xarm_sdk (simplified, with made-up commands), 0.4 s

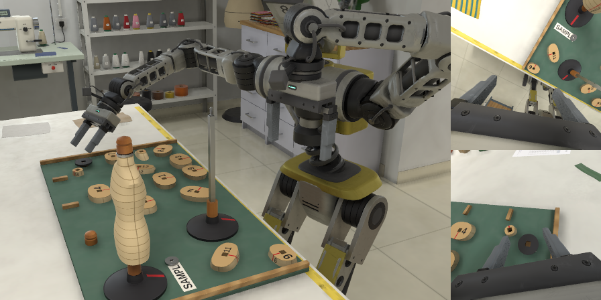R 468 -490 73, 74 7 -67, 10 -100 0, 65. L 419 274 288, 0 0 -100, 0 -100 0, 110. Base. Camera 1074 810 613, -62 -69 -38, -74 67 0
right.set_servo_cartesian([467.9, -490.3, 73.2, -180.0, -48.0, 5.6])
right.set_gripper_position(502)
left.set_servo_cartesian([418.8, 274.5, 287.5, 180.0, 0.0, 0.1])
left.set_gripper_position(850)
base.move(0.0, 0.0, 0.0)

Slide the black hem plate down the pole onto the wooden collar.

right.set_servo_cartesian([469.6, -486.9, 43.2, -180.0, -48.0, 4.4])
left.set_servo_cartesian([419.1, 274.6, 287.5, 180.0, 0.0, 0.1])
